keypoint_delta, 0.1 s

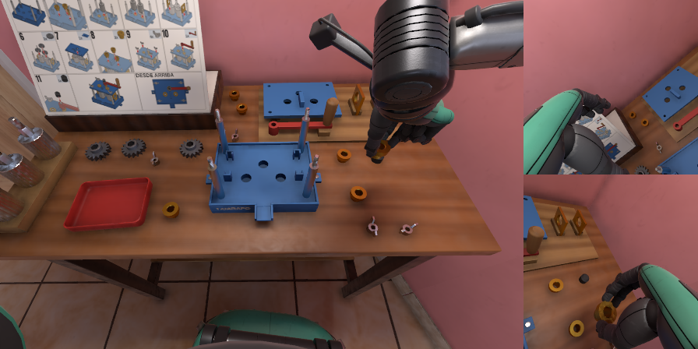R 191 283 262, 2 100 2, 80 -3 60, 24, tips 16 27 124, 23 66 125, 6 66 125, -10 41 57, -22 41 52. L -64 68 387, 0 100 0, -11 0 -99, 96, tips 15 12 123, 21 -106 124, 4 -106 125, -13 -107 122, -28 -104 102. Base. Head 6 46. Camera 1266, -1 81 58, 100 2 0

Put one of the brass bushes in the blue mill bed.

R449487508510500508484501494t500516496i499494498m500491496r500502499l500500500 L500500500500499500500499500
